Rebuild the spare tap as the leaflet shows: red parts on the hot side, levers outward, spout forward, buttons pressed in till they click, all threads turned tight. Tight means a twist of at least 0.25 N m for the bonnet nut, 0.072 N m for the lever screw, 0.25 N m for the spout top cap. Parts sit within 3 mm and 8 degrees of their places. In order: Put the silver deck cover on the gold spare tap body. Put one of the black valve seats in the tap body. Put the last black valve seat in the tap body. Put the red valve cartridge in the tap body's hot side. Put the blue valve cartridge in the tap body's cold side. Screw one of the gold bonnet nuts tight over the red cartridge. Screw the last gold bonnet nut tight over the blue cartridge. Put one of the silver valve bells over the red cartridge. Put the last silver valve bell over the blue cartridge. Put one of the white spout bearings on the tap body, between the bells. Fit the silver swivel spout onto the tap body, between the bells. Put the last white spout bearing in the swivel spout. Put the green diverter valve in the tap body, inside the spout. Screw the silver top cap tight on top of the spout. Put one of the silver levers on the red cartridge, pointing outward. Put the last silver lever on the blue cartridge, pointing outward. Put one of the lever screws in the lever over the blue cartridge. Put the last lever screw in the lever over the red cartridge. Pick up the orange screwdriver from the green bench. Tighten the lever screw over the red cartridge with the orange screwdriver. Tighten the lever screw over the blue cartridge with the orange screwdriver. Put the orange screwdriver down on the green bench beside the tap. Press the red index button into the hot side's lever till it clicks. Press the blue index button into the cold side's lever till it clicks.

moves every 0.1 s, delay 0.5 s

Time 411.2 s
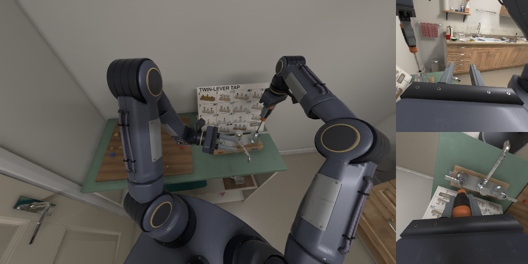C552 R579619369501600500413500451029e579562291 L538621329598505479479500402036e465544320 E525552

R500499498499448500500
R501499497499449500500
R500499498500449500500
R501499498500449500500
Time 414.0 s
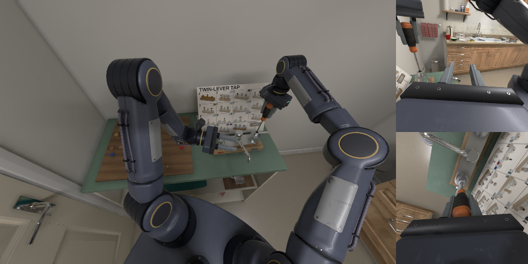C552 R580619369500600500452500587029e590573293 L538621329598505479479500402036e465544320 E525552

R500501498501555500500
R500501499501555500500e499498500
R499501499500555500500
R499501499501556500500
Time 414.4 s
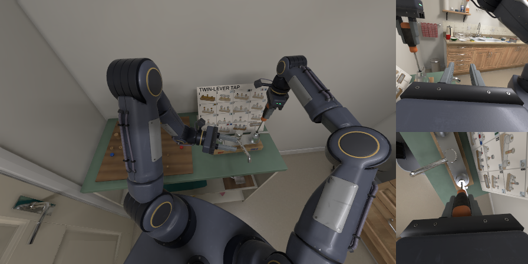C552 R580619369500600500527500596029e590571292 L538621329598505479479500402036e465544320 E525552

R499501498501555500500
R499501498501555500500
R499501499501555500500
R499501499500555500500
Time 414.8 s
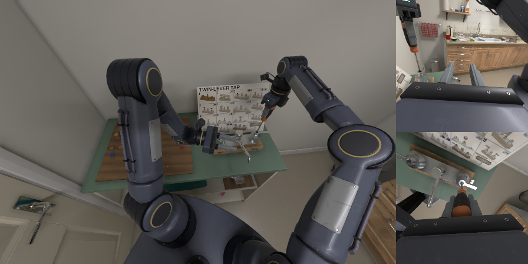C552 R580619369500600500588500547029e589569291 L538621329598505479479500402036e465544320 E525552

R499501499500555500500e496499501
R499501499501555500500
R499501499501555500500
R499501500501556500500
